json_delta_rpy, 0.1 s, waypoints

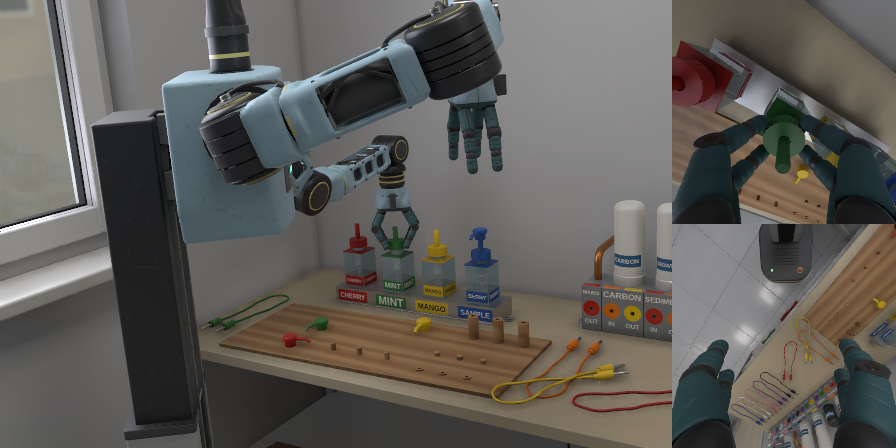R 411 -17 1257, 0 0 -100, 0 100 0, 112, tips 19 -66 131, 19 66 131, -19 66 131, -19 -66 131. L 367 628 958, 0 -1 -100, 99 -17 0, 32, tips 19 24 131, 19 -24 131, -19 -24 131, -19 24 131. Base. Camera 112 -1282 1482, 6 97 -24, 99 -8 -8

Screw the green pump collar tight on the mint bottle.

{"right": {"position": {"x": -0.2, "y": -0.4, "z": 0.0}, "rotation": {"roll": 0.1, "pitch": 0.0, "yaw": 0.0}}, "left": {"position": {"x": 0.2, "y": -0.1, "z": -0.3}, "rotation": {"roll": 0.2, "pitch": 0.5, "yaw": 18.6}, "grip": 0.21, "thumb": {"thumb_x": 0.0, "thumb_y": -3.8, "thumb_z": -0.1}, "index": {"index_x": 0.0, "index_y": 2.7, "index_z": 0.3}, "middle": {"middle_x": 0.0, "middle_y": 2.6, "middle_z": 0.0}, "ring": {"ring_x": 0.0, "ring_y": -5.4, "ring_z": -0.6}}, "base": {"forward": -0.1, "left": 0.2, "turn_left": 0.1}}
